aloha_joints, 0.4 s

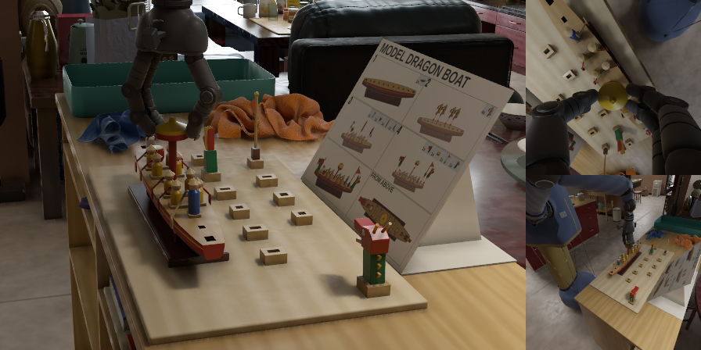R joints 122 34 -120 111 -70 21 44, 719 -169 178, -1 1 -100, -50 87 1, 44, tips 0 -36 176, 15 30 178, -15 30 178. Torso joints 628. Camera 41 -1227 525, 60 73 -32, 78 -62 2
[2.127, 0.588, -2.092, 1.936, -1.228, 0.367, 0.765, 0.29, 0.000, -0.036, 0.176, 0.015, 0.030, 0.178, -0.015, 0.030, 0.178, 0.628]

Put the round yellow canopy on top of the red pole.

[2.119, 0.589, -2.093, 1.938, -1.224, 0.357, 0.767, 0.19, 0.000, -0.028, 0.175, 0.015, 0.025, 0.177, -0.015, 0.025, 0.177, 0.628]
